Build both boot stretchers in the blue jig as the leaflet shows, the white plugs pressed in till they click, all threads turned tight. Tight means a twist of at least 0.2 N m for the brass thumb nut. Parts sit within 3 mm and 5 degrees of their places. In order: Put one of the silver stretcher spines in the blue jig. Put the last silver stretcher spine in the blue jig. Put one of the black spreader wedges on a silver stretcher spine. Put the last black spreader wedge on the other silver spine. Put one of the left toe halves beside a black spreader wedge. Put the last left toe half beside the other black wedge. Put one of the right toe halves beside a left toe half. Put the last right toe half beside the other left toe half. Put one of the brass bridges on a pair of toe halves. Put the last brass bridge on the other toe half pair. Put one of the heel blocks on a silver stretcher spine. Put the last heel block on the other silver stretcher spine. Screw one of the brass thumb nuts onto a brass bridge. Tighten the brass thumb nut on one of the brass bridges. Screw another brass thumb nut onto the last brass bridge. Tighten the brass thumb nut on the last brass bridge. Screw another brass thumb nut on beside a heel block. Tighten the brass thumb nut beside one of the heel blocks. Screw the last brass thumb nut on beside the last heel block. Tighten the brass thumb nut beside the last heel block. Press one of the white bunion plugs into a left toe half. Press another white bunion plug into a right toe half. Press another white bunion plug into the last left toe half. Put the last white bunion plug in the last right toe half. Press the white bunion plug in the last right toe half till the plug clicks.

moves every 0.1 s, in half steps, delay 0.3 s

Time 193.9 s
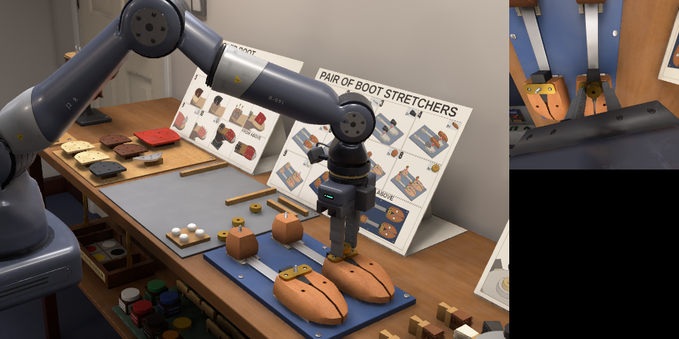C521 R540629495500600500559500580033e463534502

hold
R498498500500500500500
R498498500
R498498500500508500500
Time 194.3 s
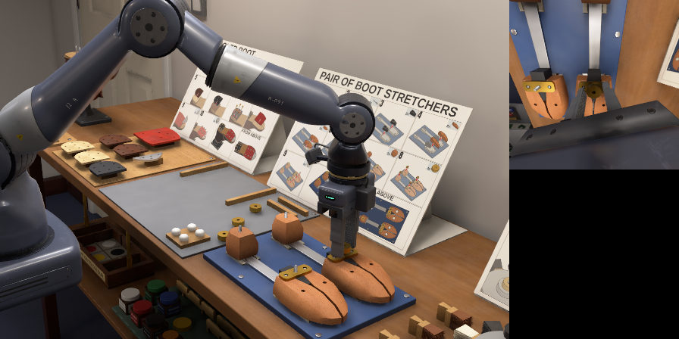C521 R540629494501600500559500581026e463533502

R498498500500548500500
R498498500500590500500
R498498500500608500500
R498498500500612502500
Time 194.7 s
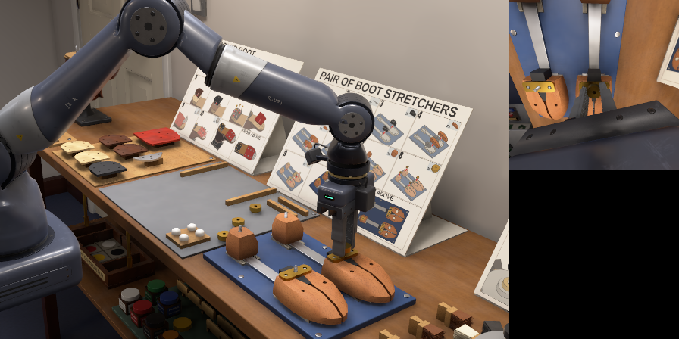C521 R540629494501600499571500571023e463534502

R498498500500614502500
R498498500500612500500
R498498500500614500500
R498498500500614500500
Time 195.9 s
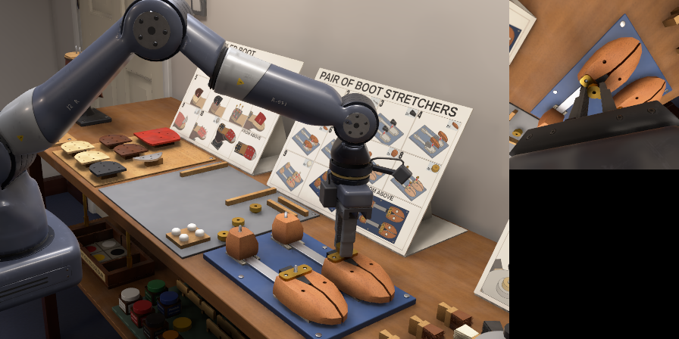C521 R540629494497600500495500400023e464535502

R498498500500614500500
R498498500500612500500
R498498500500612500500
R498498500500612500500
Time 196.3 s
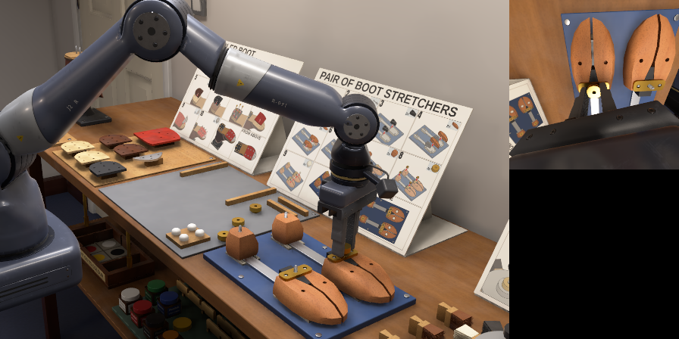C521 R540629494498600502415499447023e464535501

R498498500500614500500
R498498500500614500500
R498498500500612500500
R498498500500614500500
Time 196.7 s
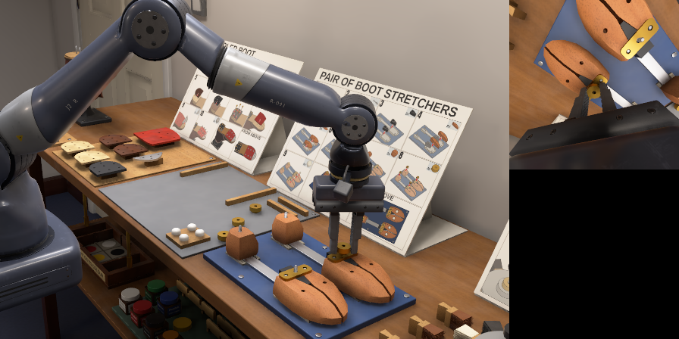C521 R540629494499600502401499517023e463534501

R498498500500616500500
R498498500500606500500
R498498500500566500500
R498498500500522500500
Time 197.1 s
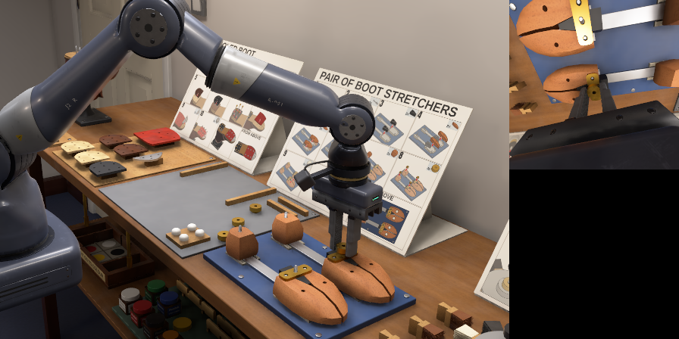C521 R540629494501600502457499590023e463534501

hold
hold
R498498500500500500510
hold
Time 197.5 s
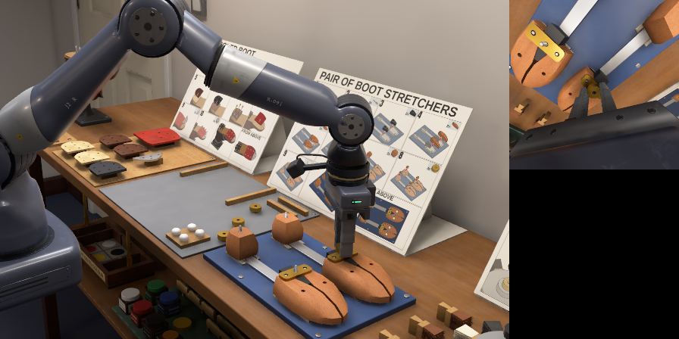C521 R540629494501600501485499599023e463534502

hold
hold
R498500500500474500500
R498500500500430500500
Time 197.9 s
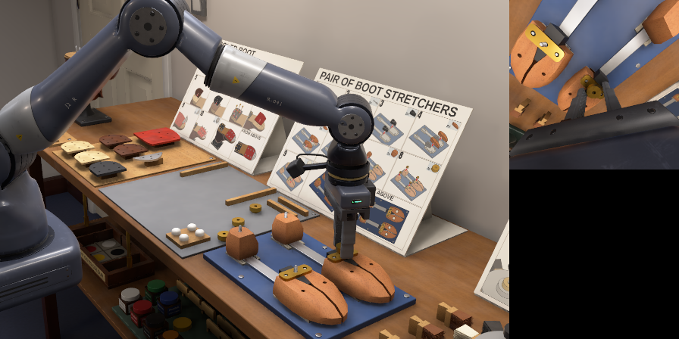C521 R540629494501600501485499599033e463534502

R498498500500398500500
R498498500500388500500
R498498500500386500500
R498498498500388500500
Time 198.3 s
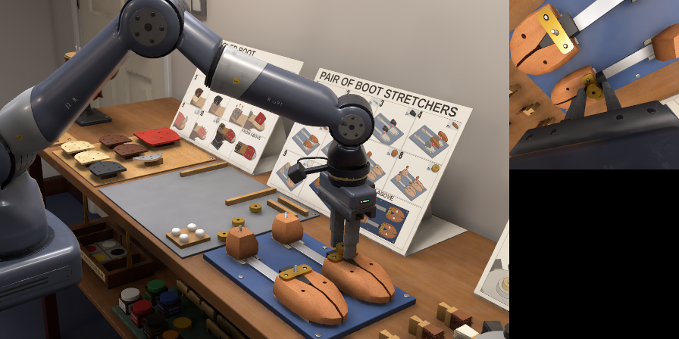C521 R540629495501600502444499583033e463534502

R498498498500386500500
R498498500502386500500
R498498500502388500500
R498498500500388500500
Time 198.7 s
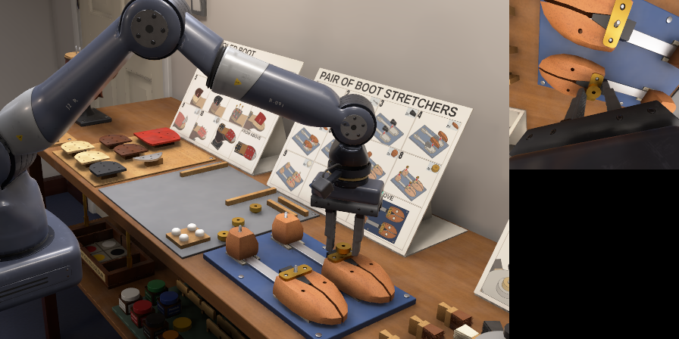C521 R540629494499600502401499513033e463535501

R498498500500388498500
R498498500500386500500
R498498498500386500500
R500498500500388500500
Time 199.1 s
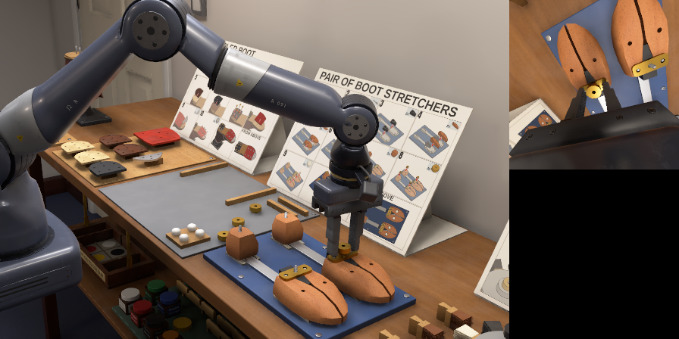C521 R540629495498600502432500427033e464535502

R500498500500386500500
R498498500500388500500
R498498500502388500500
R498498500502386500500
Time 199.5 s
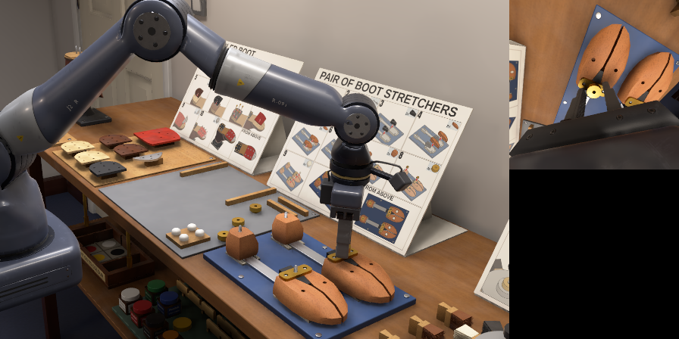C521 R540629494497600500499500400033e464535502

R498498498500388500500
R498498498500386498500
R498498500500386498500
R498498500500386500500
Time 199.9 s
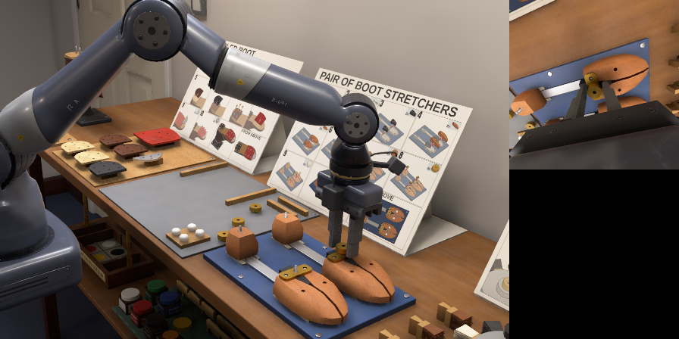C521 R540629494498600499574501432033e464535502

R500498500500386500500
R500498500500386500500
R498498500500386500500
R498498500500388498500
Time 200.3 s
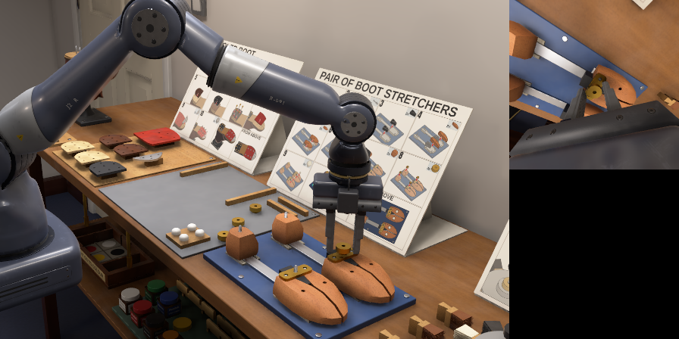C521 R540629494499600499599501511033e463534502

R498498498500414498500
R498498498500456500500
R498500500
hold
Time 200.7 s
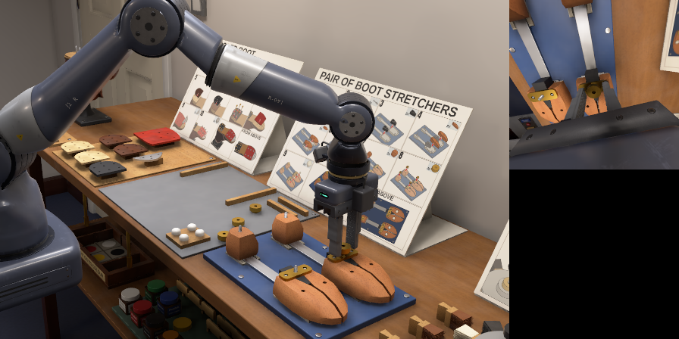C521 R540629494501600499563500577033e463533502

hold
R498498500500502500467
hold
R498498500500500500500
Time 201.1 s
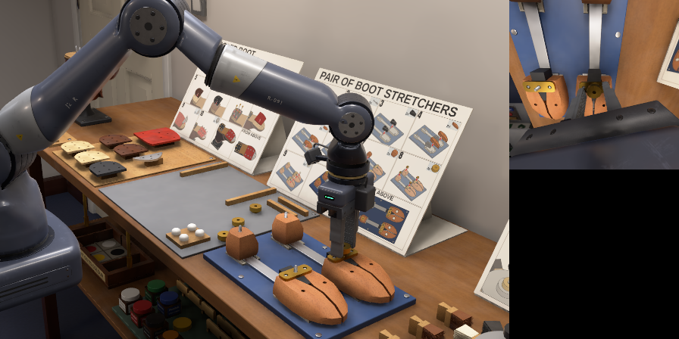C521 R540629494501600499559500581033e463534502

hold
hold
hold
R498498500500524500500
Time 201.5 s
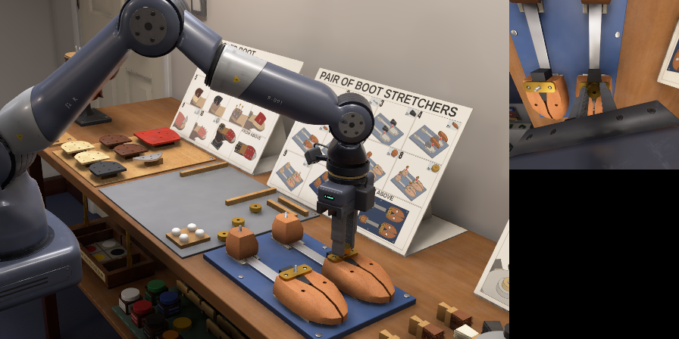C521 R540629494501600499560500580023e463534502

R498498500500570500500
R498498500500602500500
R498500500500612500500
R498500500500612500500
R498500500500614500500
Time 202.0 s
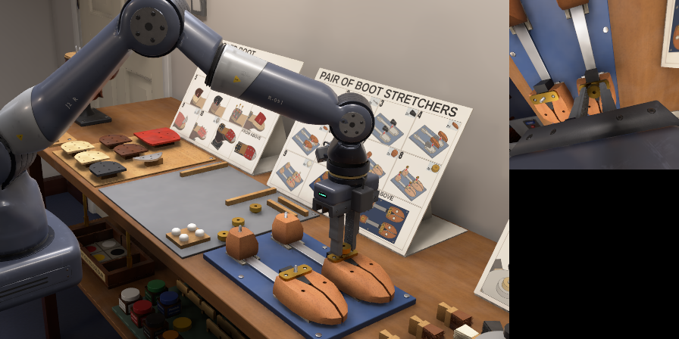C521 R540629494500600499593500538023e463534502

R498500500500614500500
R498500500500612500500
R498500500500614500500
R498500500500614500500
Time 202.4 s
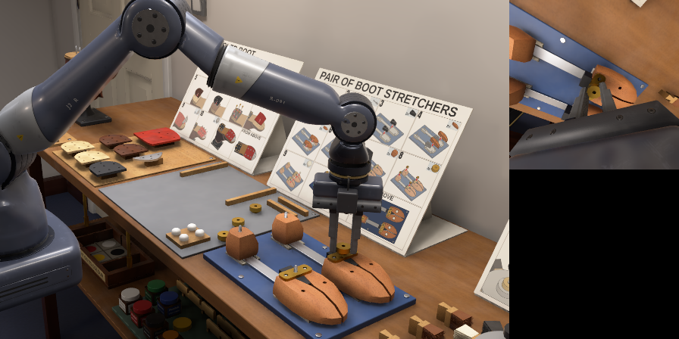C521 R540629494499600499594501466023e464534502

R498500500500614500500
R498500500500614500500
R498500500500614500500
R498500500500614502500
